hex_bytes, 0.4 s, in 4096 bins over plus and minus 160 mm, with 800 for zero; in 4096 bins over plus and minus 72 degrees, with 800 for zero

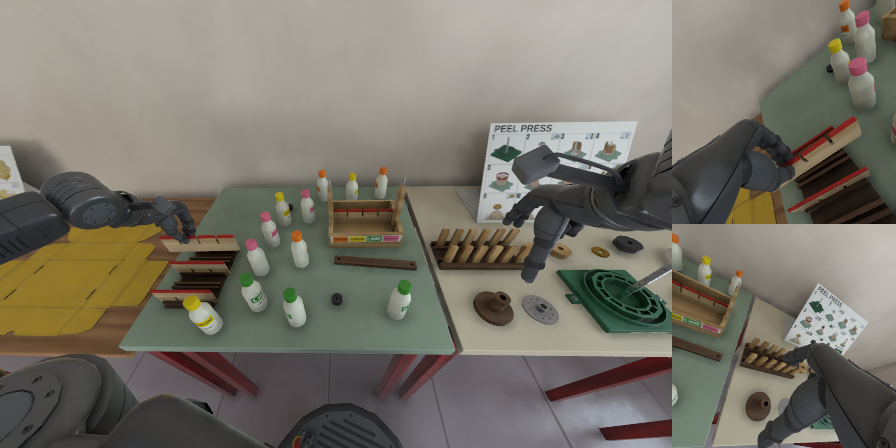R 288 274 235, 0 100 0, 35 0 94, 96, tips 15 -12 123, 24 105 124, 6 106 125, -10 40 66, -21 39 59. L -384 404 386, 0 100 0, -1 0 -100, 0, tips 15 -39 125, 24 -54 126, 7 -54 126, -10 -42 58, -22 -42 52. Base. Camera 515, -1 69 72, 100 2 0

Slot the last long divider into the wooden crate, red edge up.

7FF7FB7FE800800800000800800800800800800800800800800800800800800800AC57584FB8038107FEFF2800800800800800800800800800800800800800800800800800800
